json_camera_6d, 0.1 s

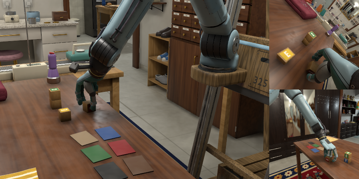R -168 50 1156, 2 94 34, -63 -25 74, 56, tips 15 11 125, 24 82 126, 6 82 126, -10 40 66, -21 40 60. Camera 449, 1 -95 -32
{"arm": {"position": [-0.168, 0.050, 1.156], "rotation": [-0.777, 0.228, -0.586, -0.629, -0.253, 0.735], "gripper": 0.056, "thumb": [0.015, 0.011, 0.125], "index": [0.024, 0.082, 0.126], "middle": [0.006, 0.082, 0.126], "ring": [-0.010, 0.040, 0.066], "little": [-0.021, 0.040, 0.060]}}

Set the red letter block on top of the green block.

{"arm": {"position": [-0.166, 0.050, 1.157], "rotation": [-0.767, 0.046, -0.640, -0.629, -0.257, 0.734], "gripper": 0.056, "thumb": [0.015, 0.011, 0.125], "index": [0.024, 0.082, 0.126], "middle": [0.006, 0.082, 0.126], "ring": [-0.010, 0.040, 0.066], "little": [-0.021, 0.040, 0.060]}}
